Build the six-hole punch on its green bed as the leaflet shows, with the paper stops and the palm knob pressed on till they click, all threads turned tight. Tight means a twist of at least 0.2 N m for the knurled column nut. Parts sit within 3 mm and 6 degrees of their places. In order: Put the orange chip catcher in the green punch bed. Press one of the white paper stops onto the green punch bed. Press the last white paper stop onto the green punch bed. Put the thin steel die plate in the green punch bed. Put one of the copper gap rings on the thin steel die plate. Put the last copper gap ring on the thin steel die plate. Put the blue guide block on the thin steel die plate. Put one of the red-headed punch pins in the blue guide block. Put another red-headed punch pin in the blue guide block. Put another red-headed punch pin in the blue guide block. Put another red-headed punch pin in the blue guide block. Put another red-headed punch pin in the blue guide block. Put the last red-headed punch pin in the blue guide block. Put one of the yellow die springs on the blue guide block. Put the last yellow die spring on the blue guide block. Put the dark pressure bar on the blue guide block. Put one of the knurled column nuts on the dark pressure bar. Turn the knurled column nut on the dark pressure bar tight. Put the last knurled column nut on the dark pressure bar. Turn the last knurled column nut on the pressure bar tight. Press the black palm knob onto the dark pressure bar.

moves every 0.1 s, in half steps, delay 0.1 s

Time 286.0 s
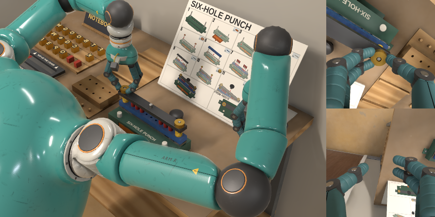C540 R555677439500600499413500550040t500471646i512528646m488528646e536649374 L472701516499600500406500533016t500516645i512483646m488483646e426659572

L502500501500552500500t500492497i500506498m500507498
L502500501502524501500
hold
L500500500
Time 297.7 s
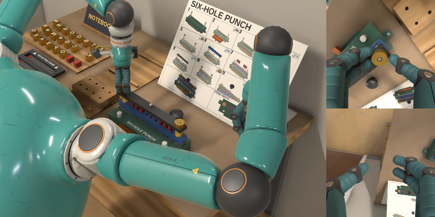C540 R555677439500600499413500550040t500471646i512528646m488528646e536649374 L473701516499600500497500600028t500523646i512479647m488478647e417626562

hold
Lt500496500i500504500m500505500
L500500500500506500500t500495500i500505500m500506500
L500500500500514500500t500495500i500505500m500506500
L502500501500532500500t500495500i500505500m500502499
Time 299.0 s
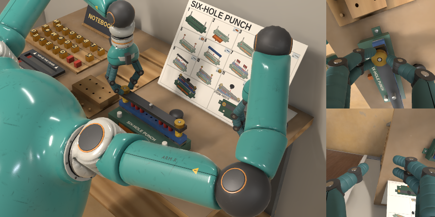C540 R556677439500600499413500550040t500471646i512528646m488528646e536649374 L473702516499600500594501535016t500517645i512485646m488483647e420635567

L500498497500618500500e509526509
L500500497500616500500
L498498496500618500500t500477489i500517492m500520492e505518506
L497498498500616500500t500480491i500515494m500517494
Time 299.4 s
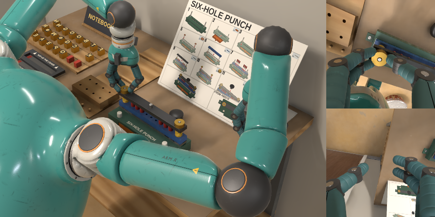C540 R556677439500600499413500550040t500471646i512528646m488528646e536649374 L474702515499600500582501442016t500517645i512485646m488483647e422642569

L497498498500616500500t500478490i500516493m500518493
L497498498500616500500t500476488i500518492m500520492
L496498499500618500500t500473486i500520491m500523490e504520505
L496498499500618500500t500472485i500521490m500524490
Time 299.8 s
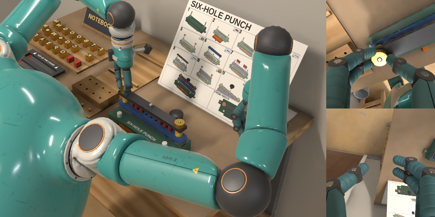C540 R556677439500600499413500550040t500471646i512528646m488528646e536649374 L473702515499600500520500402016t500517645i512485646m488483647e423646570

L496498499500618500500
L496498502500618500500e503524507
L496498502500618500500
L496498502500618500500
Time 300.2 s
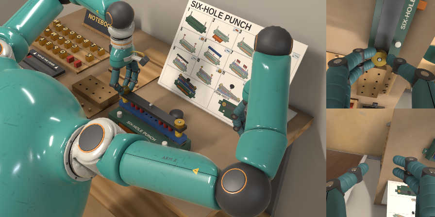C540 R556677439500600499413500550040t500471646i512528646m488528646e536649374 L473702515500600500430500428016t500517645i512485646m488483647e425653571

L497498505500610500500e503520502
L497498505502586501500
L498498506502558501500i500517492m500524489
L500498507500542500500
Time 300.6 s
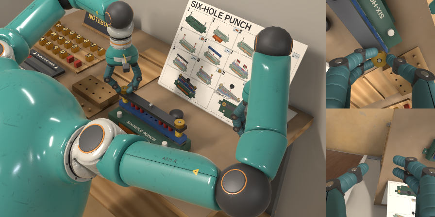C540 R556677439500600499413500550040t500471646i512528646m488528646e536649374 L473702515500600500401500486014t500517645i512488645m488483647e426656571

L500498507500538500500
L501498506500540500500
L500498503500538500500
L499498502500528500500t500473486i500521491m500522490e501500498
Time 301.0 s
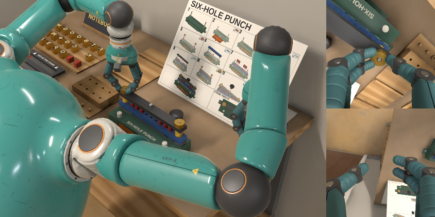C540 R555677439500600499413500550040t500471646i512528646m488528646e536649374 L473702516500600499402500520014t500516644i512485646m488485646e426659572

L499498502502518501500
L500498500502514501500
L500498500500514500500
L500500500500500500500
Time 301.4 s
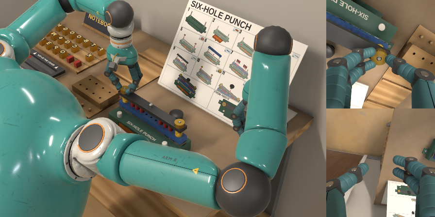C540 R556677439500600499413500550040t500471646i512528646m488528646e536649374 L473702516499600500405499532014t500516644i512484646m488485646e426659572

Li500523489m500520491
hold
hold
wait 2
L500500500500506500500
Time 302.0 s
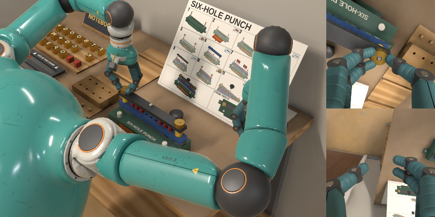C540 R555677439500600499413500550040t500471646i512528646m488528646e536649374 L473702516499600500405499531014t500516644i512484646m488485646e426659572

L500500500500510500500
L500500500500510500500
L500500500500510500500
L500500500500512500500
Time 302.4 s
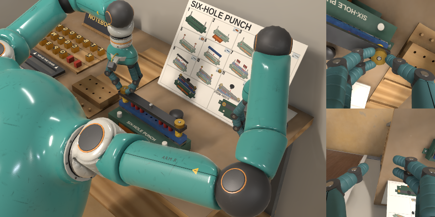C540 R555677439500600499413500550040t500471646i512528646m488528646e536649374 L473702516499600500406499535014t500516644i512484646m488486646e426659572

L498500499500512500500
L500500500500500500500
hold
hold
